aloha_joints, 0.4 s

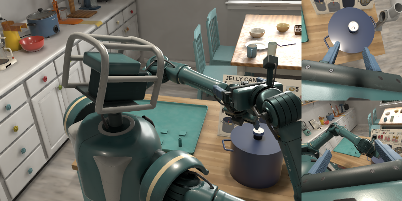R joints 68 64 6 124 -57 78 11, 291 -205 1454, 45 86 -24, 89 -46 1, 110. L joints 109 -5 -97 81 -105 88 95, 513 -90 1172, 57 10 -82, 17 -99 0, 58. Torso joints 487. Base. Camera -344 -677 1876, 51 69 -51, 78 -63 -8
[1.900, -0.081, -1.686, 1.405, -1.835, 1.539, 1.658, 0.53, 1.181, 1.122, 0.097, 2.165, -0.996, 1.362, 0.193, 1.00, 0.487, 0.000, 0.000, 0.000]

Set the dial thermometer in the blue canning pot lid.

[1.902, -0.081, -1.683, 1.412, -1.831, 1.546, 1.664, 0.53, 1.181, 1.123, 0.096, 2.165, -0.996, 1.362, 0.194, 1.00, 0.487, 0.000, 0.000, 0.000]
